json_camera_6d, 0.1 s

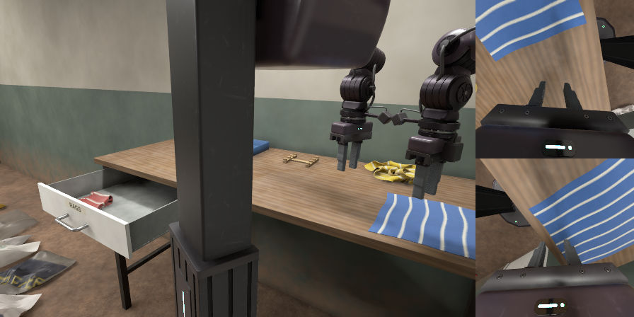R 405 70 603, 0 96 28, 88 -13 46, 36. L 305 18 776, -1 96 28, -88 13 -46, 36. Base. Camera 1202, 0 -96 -28
{"right": {"position": [0.405, 0.070, 0.603], "rotation": [-0.481, -0.247, 0.841, 0.876, -0.133, 0.463], "gripper": 0.036}, "left": {"position": [0.305, 0.018, 0.776], "rotation": [0.483, 0.253, -0.838, -0.876, 0.131, -0.465], "gripper": 0.036}, "base": [0.000, 0.000, 0.000]}

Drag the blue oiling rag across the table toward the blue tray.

{"right": {"position": [0.440, 0.076, 0.604], "rotation": [-0.554, -0.235, 0.799, 0.833, -0.152, 0.532], "gripper": 0.036}, "left": {"position": [0.328, 0.027, 0.767], "rotation": [0.556, 0.239, -0.796, -0.831, 0.155, -0.534], "gripper": 0.036}, "base": [0.000, 0.000, 0.000]}
